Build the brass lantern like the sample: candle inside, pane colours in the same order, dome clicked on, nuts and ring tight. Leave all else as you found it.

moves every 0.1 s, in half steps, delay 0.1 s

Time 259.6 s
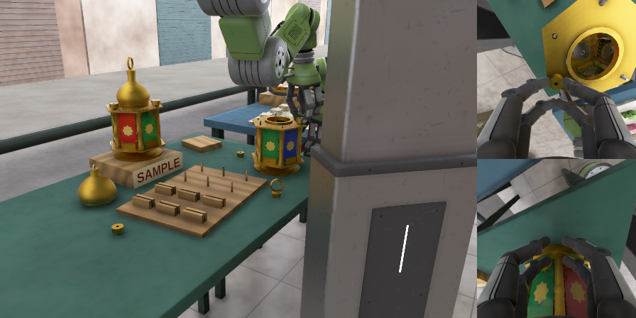C519 R547593540469593480555500417017t519483647i518517647m482517646r482483646e601528485 L546562522511599506456500590015t519515646i518483646m482495642r482505642e509518450

L502500488500578500500
L500500486500580500500
R502512496m500504503 L498500486500580500500
L496500488500580500500
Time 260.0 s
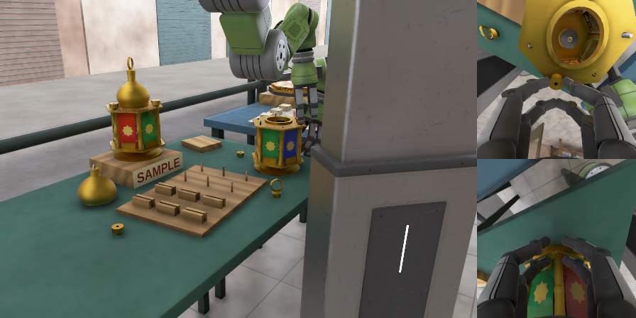C519 R547593540469593480555500417017t519483647i518517647m482517646r482484646e601528485 L547562520512599499513500599015t519515646i518483646m482495642r482505642e510515451

L494500488500580500500e502496506
L494500488500580500500e504502508
L492500490500580500500e504500508
Re502502496 L490500492500580500500e502492506
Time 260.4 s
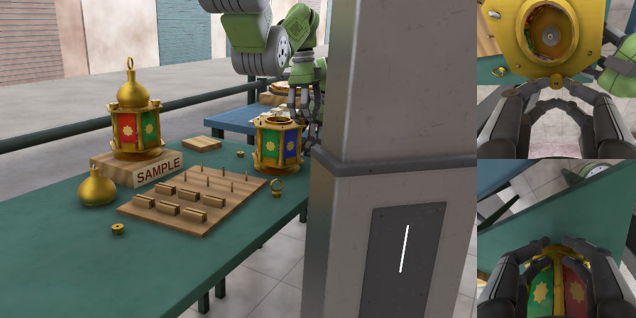C519 R547593540469593479555500417017t519483647i518517647m482516647r482484646e601529485 L546562518509599492566500575015t519515646i518483646m482495642r482505642e510513452

L490500492500580500500e502494506
L488500494500580500500e502498504
L488500496500580500500e502498504
L488500498502580500500e502500504
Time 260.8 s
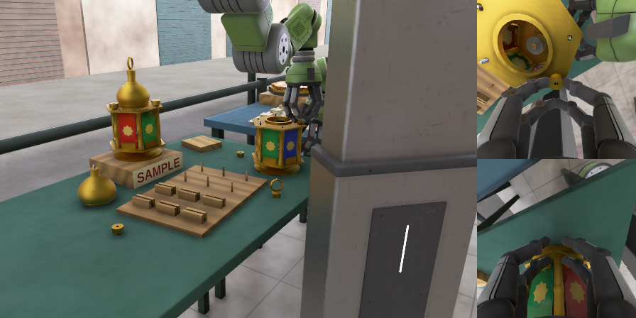C519 R547593540469593479555500417017t519483647i518517647m482516647r482484646e601529485 L544562516503599488597500525015t519515646i518483646m482495642r482505642e511512454

Re502506496 L486500500502580500500e500496502
L488500502500576500500e500498502
L490500502500570500500
L492500502500550500500
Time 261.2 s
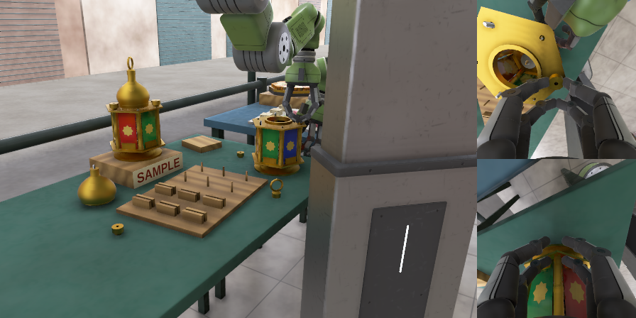C519 R547593540469593480555500417017t519483647i518517647m482516646r482484646e601529485 L541562516496599489595500469015t519515646i518483646m482495642r482505642e511511454

L494500502500524500500
hold
hold
Rm500506503 Lt500474487i500536480m500526483r500474483
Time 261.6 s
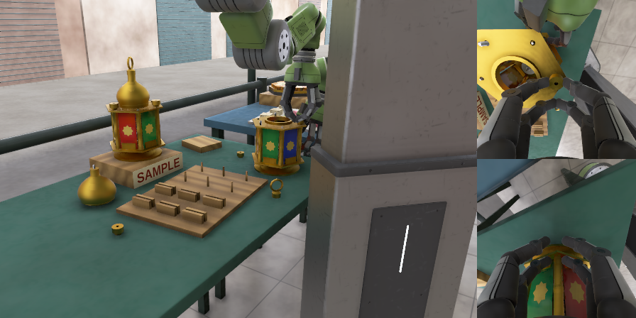C519 R547593540469593480555500417017t519483647i518517647m482516647r482484646e601529485 L541562516494599489588500453016t519515646i518483646m482495642r482505642e511510454

L498498500t500492497i500512496m500509496r500491496
Lt500501500i500500501m500500501r500500501
L498498500t500501500i500499500m500499500r500501500
L498496500t500501499i500499499m500499499r500501499
L500496502t500501499i500498499m500499499r500501499
L500496502t500505500i500494500m500491501r500509501
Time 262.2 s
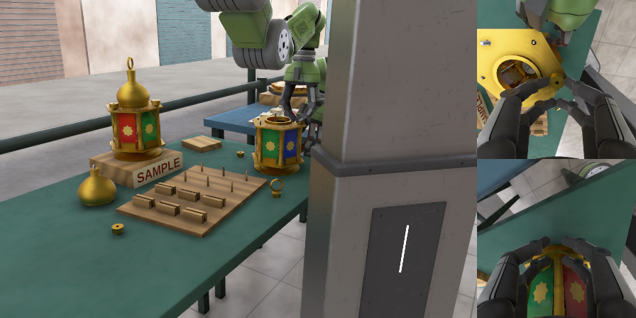C519 R547593540469593480555500417017t519483647i518517647m482516647r482484646e601529485 L540562516494599489589500454021t519519646i518481646m482493643r482507643e511510454

L500494502500494500500t500506500m500488502r500512502
L502496498500472500500t500504500i500497500m500488503r500512503
L506498498500444500500t500501500m500491502r500509502
L510500498500416500500m500495502r500505502
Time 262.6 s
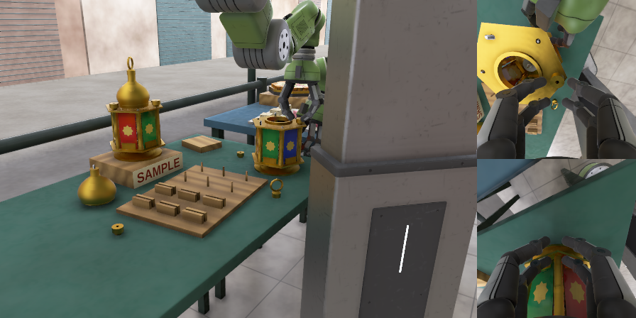C519 R547593540469593480555500417017t519483647i518517647m482516647r482484646e601529485 L541561516496599489594500466031t519524646i518477646m482481645r482519645e511510455

L514500500500396500500m500497501r500503501
L514500502498386500500e498522498
L514500506498384500500e498514496
Re502498496 L512500508500386500500r500501500
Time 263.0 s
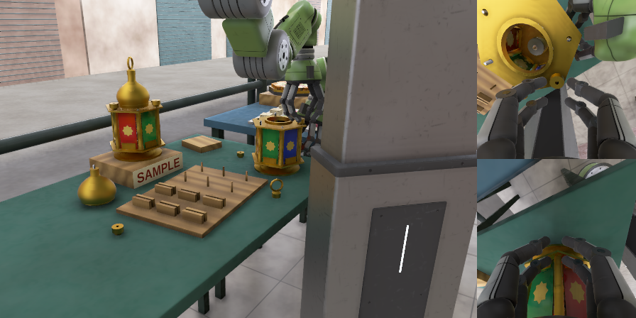C519 R547593540469593479555500417017t519483647i518517647m482516647r482484646e601529485 L544561517505599489591500541030t519523646i518477646m482478646r482522646e511515455

Rm500506503 L510500510500386500500
Rm500506502 L508500512500384500500
L506500514498384500500
L502500516498386500500
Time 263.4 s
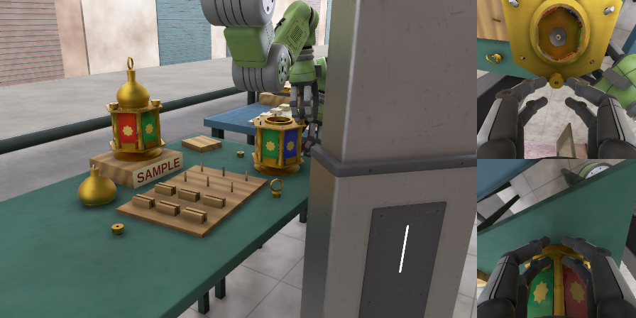C519 R547593540469593480555500417017t519483647i518517647m482517646r482484646e601528485 L546561519511599497530500595030t519523646i518477646m482478646r482523646e511521454

L500500516500386500500
Rm500506503r500500501 L496500514500386500500
L494500512500386500500
L490500510498386500500
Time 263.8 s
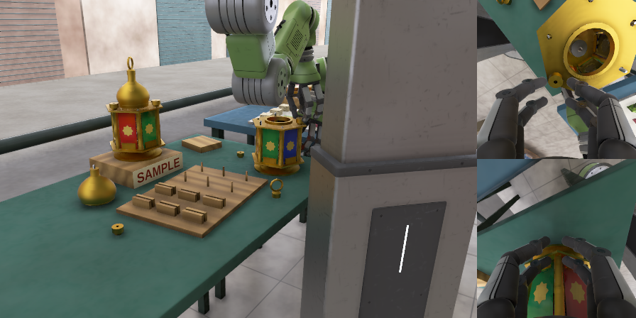C519 R547593540469593480555500417017t519483647i518517647m482517646r482484646e601528485 L546561523511599507449500586030t519523646i518477646m482478646r482523646e511528454

L488500508498386500500
Rr500499501 L486500506498384500500e500504502
Rm500505503 L486500504500384500500e500494502
L484500500500386500500
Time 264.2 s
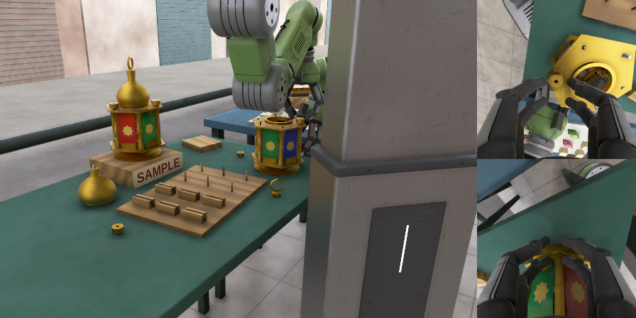C519 R547593540469593480555500417017t519483647i518517647m482517647r482484647e601528485 L543561525503599512402500519030t519523646i518477646m482478646r482523646e511531454

L486502496498386500500
Rr500498500 L486502494498384500500
L488502494500386500500
L490502490500386500500
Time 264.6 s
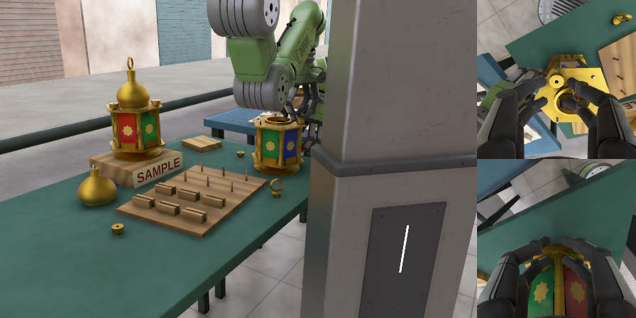C519 R547593540469593480555500417017t519483647i518517647m482517647r482484647e601528485 L540561524493599510420500439030t519523646i518477646m482478646r482523646e512531455

L490502486498388500500
Rr500501500 L494502488498404500500
Rr500501500 L496502490500426500500
Rm500505503 L498500494500458500500
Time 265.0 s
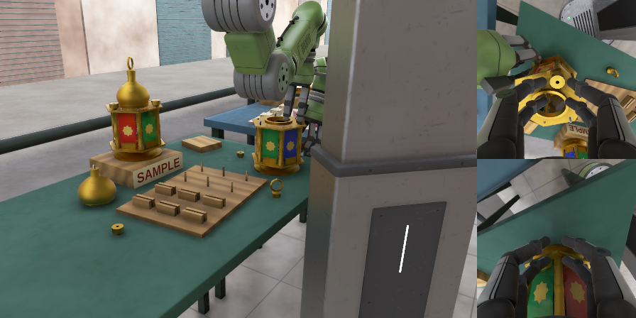C519 R547593540469593480555500417017t519483647i518517647m482517647r482483647e601528485 L538562521488599502483500401030t519523646i518477646m482478646r482523646e512526456

hold
hold
Rm500505502 L500502500
hold
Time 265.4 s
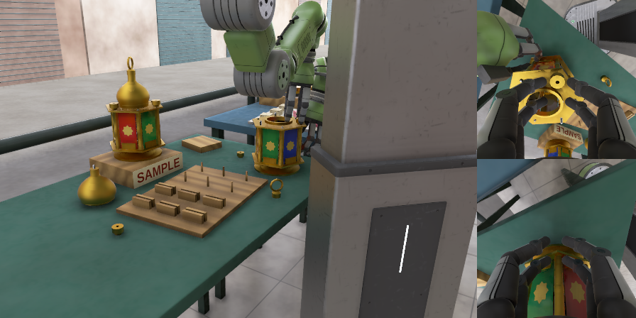C519 R547593540469593480555500417017t519483647i518517647m482517647r482483647e601528485 L538562521488599501495500400030t519523646i518477646m482478646r482523646e512524456

L500500500
Lt500498500i500502500m500502500r500497500
Lt500492500i500508500m500508500r500492500
L500502500t500489500i500511500m500511500r500489500
Rm500504503 Lt500496499i500506498m500506498r500494498e498496500
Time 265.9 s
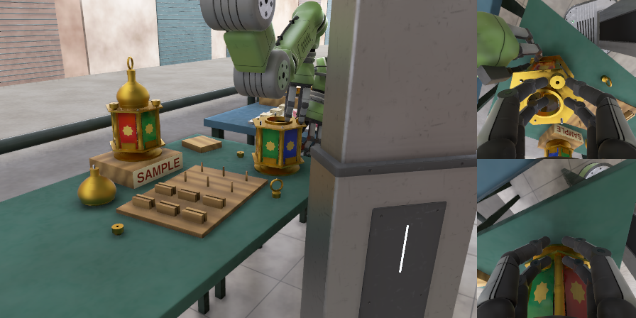C519 R547593540469593480555500417017t519483647i518517647m482517647r482484647e601528485 L538562521488599501495500400022t519519647i518481646m482481647r482519647e512524456

L498502500500504500500t500486494i500519491m500519491r500481491
L500504504500526500500t500474485i500536478m500533479r500467479
R502514496m500504502 L502502508502550500500t499468480i500544469m500538472r500462472
L502500510502566500500t499472484i500539475m500527481r500472481
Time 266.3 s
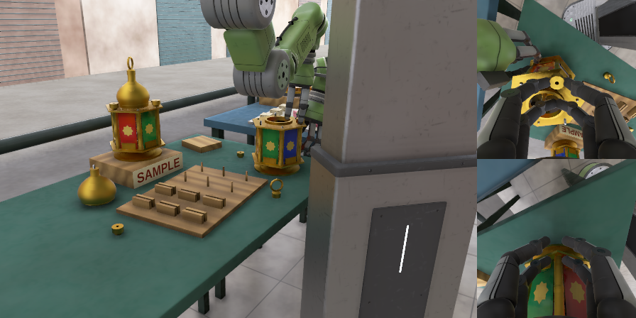C519 R547593540469593480555500417017t519483647i518517647m482517647r482483647e601527485 L538562521488599502482500402016t519516645i518484645m482495641r482505641e512524455

L504500510500574500500t499470482i500542471m500530478r500470478
R502512496 L504500510500578500500t500470482
L506500508500578500500
L508498508502576500500
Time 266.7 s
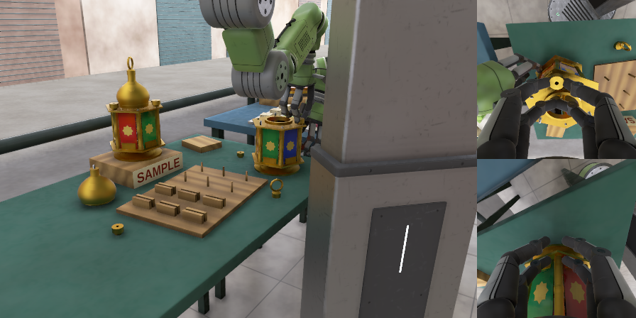C519 R547593540469593480555500417017t519483647i518517647m482517647r482483647e601527485 L539563523491599508433500426015t518515645i518484645m482496641r482505641e511525454

L508498506502578500500
L508498504500578500500
L510500504500578500500
L510500502500578500500
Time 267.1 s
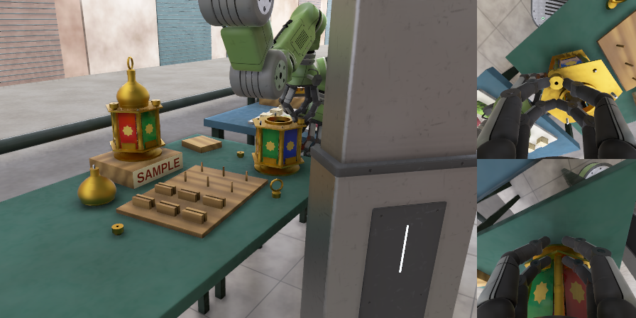C519 R547593540469593480555500417017t519483647i518517647m482517647r482483647e601527485 L541563525497599512404500474015t518515645i518484645m482496641r482505641e510524452

L508498500500578500500
L508498498500578500500
Rr500501499 L508500496500576500500
L508500496500576500500
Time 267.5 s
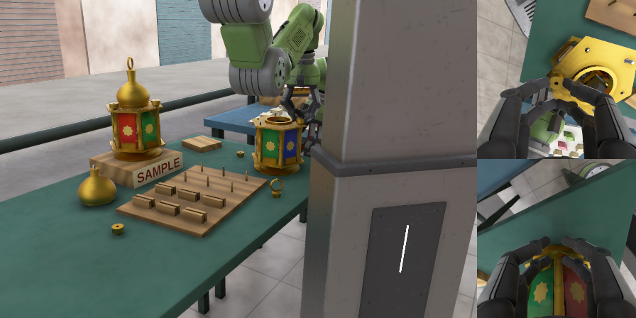C519 R547593540469593480555500417017t519483647i518517647m482517647r482483647e601527485 L544563525503599512405500531015t518515645i518484645m482496641r482505641e510523451

L506498494500578500500
L506498492500578500500
Rr500499501 L506500492500578500500
L502498490500578500500
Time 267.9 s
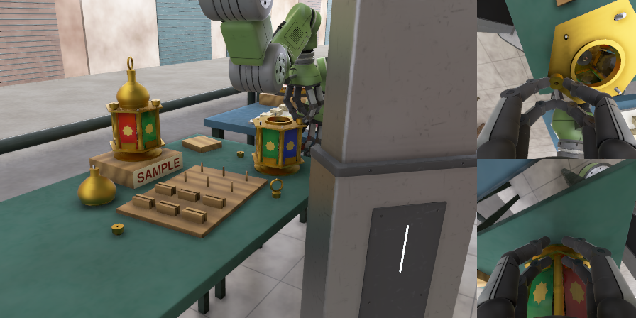C519 R547593540469593480555500417017t519483647i518517647m482516646r482484646e601527485 L546563523509599508436500577015t518515645i518484645m482496641r482505641e510521451

L502498490500578500500
L500500490500578500500
L498498490500578500500
Rm500505503 L498498490500578500500
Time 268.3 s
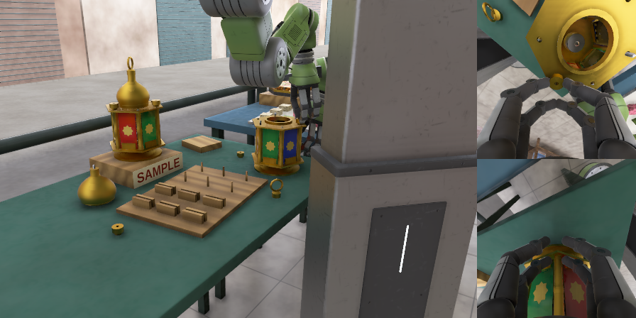C519 R547593540469593480555500417017t519483647i518517647m482516646r482484646e601527485 L547563521512599501489500599015t518515645i518484645m482496641r482505641e510518451

L496498490500578500500
Rr500499501 L494498490502578500500
L492500492502578500500
R502514496r500498501 L492500492500578500500
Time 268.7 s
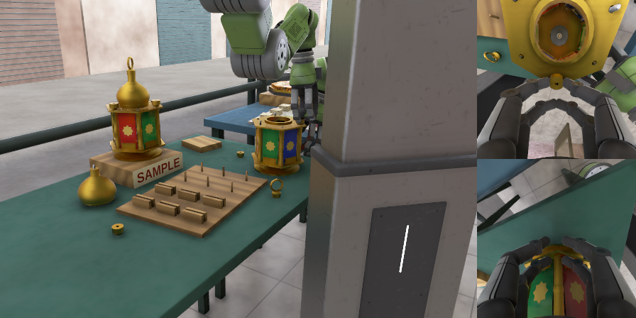C519 R547593540469593480555500417017t519483647i518517647m482516647r482484647e601527485 L546563518511599495545499589015t518515645i518484645m482496641r482505641e510514452

L490498494500578502500e504488508
L490498494500578500500e502498506
L488500496502576500500e502502506
R502512498e502506496 L488500498502578500500t500471483i499543470e502494506
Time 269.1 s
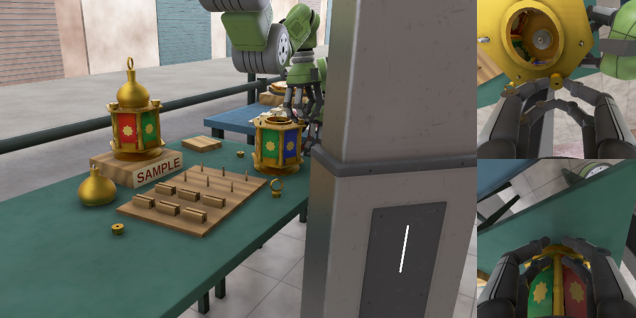C519 R547593540469593480555500417017t519483647i518517647m482516647r482484647e601527485 L545563517507599490586500551015t518515645i518484645m482496641r482505641e511512453

Rm500506503 L488498500500578500500i499543471e502496506
L488498502500578500500i499543471e502494506
Rm500506502r500498500 L488500504502578500500i499543471e502496504
Re500502498 L488500504502574502500i499543471e500494502
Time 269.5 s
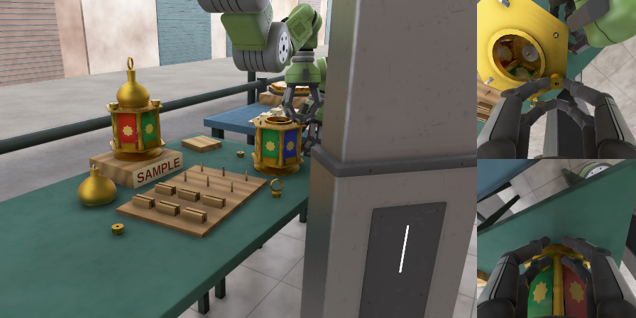C519 R547593540469593480555500417017t519483647i518517647m482516647r482484647e601528485 L542563516500599488600499496015t518516645i518484645m482496641r482505641e511511454

Rm500506502r500498500 L490498504500568502500i499542471e502500502
L492498506500548500500i499542471
Rm500507503 L496500504500522500500i499542471
Li499542471
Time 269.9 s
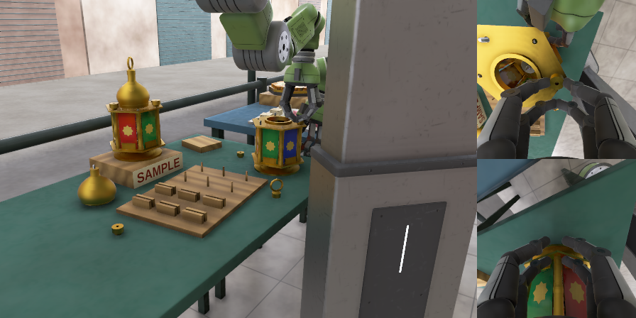C519 R547593540469593480555500417017t519483647i518517647m482516646r482483646e601528485 L540563516495599489590500456015t519516645i518484645m482496641r482505641e511511454

R502514496 Li499542471
Rr500499501 Li499542471
Lt500472484i499541473m500528480r500471480
L498498502t500486494i499522490m500515492r500485492
Lt500501500i500501500m500501500r500499500
Rr500500501 L500496504i500499500m500499500r500501500
L500496502t500501500i500498500m500499500r500501500
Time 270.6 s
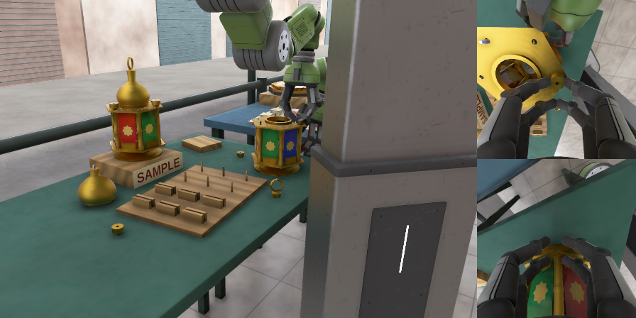C519 R547593540469593480555500417017t519483647i518517647m482516646r482483647e601528485 L540563517495599489589500455018t519518645i518484645m482494642r482506642e511511454

Rm500507503 Lt500500499i500498499m500499499r500501499
R502512496 L500496500t500501500i500497500m500498500r500502500
L500496500t500501499i500498500
L500496500i500499500m500499500r500501500
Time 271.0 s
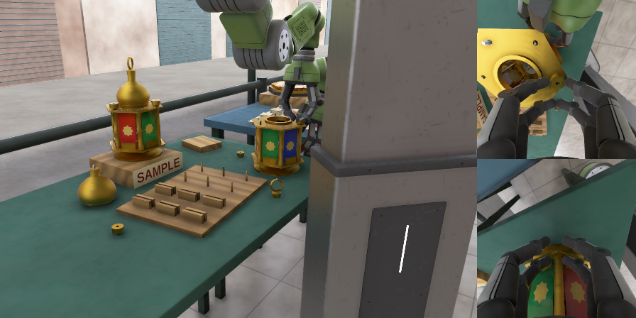C519 R547593540469593480555500417017t519483647i518517647m482517647r482484647e601528485 L540562517495599489589500455023t519520645i518481645m482492641r482508641e511510455

L504496500500482500500
Rm500506503 L506498498500454500500t500500501i500499501m500493502r500506502
L510500498500422500500t500501501i500498501m500490503r500510503
Rr500498500 L514500498500396500500i500497501m500489504r500511504e500520500
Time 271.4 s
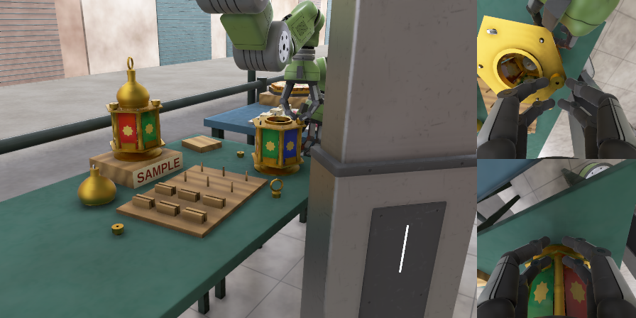C519 R547593540469593480555500417017t519483647i518517647m482517647r482484647e601528485 L541561517497599489597500476025t519521645i518480645m482489642r482511642e512511455

L516500502500384500500t500502501i500498501m500491503r500509503e498514498
Re500496498 L514500504500380500500i500498501m500494502e498518496
Rr500500499e500490498 L512498508500380500500r500503501e498532496
Rm500506503r500501500 L510498510500380500500m500498501
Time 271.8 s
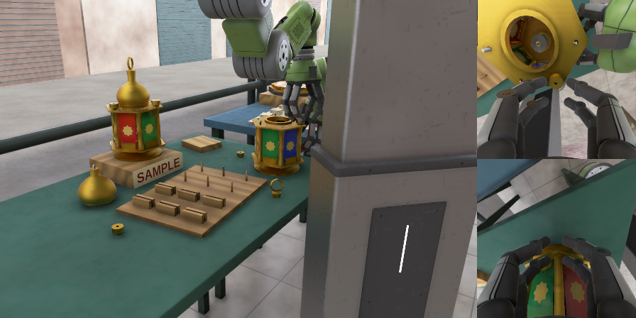C519 R547593540469593480555500417017t519483647i518517647m482517647r482482647e601528485 L545561517507599491582500557029t519523646i518477647m482479646r482521646e511515454

Rr500501500 L508500512498380500500
Rm500506502 L506500516498380500500
L502502516500380500500r500501500
L500500516500380500500
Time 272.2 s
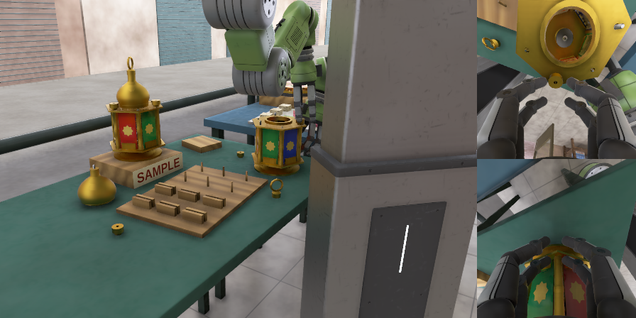C519 R547593540469593480555500417017t519483647i518517647m482517647r482483647e601527485 L546561521512599499508500600029t519523646i518477647m482477647r482522646e511523454

L496500514498380500500
L492500514498380500500
Rm500505503 L490500510500378500500
L488500508500378500500e500508498
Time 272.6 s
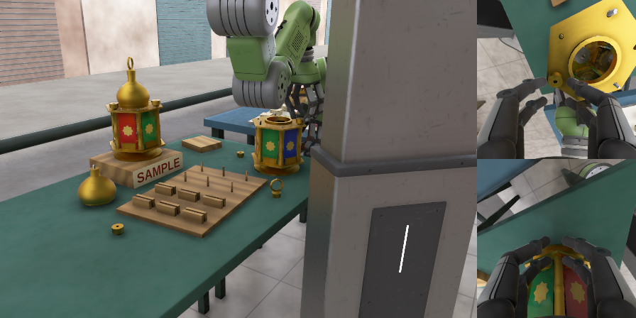C519 R547593540469593480555500417017t519483647i518517647m482517646r482483647e601527485 L545561524508599509428500570029t519523646i518477647m482477647r482523646e511530454

L486500506498380500500e500496500
Re502508496 L484500502498380500500e500488500
L484500498500380500500e500486500
R502514496r500501500 L484500496500380500500
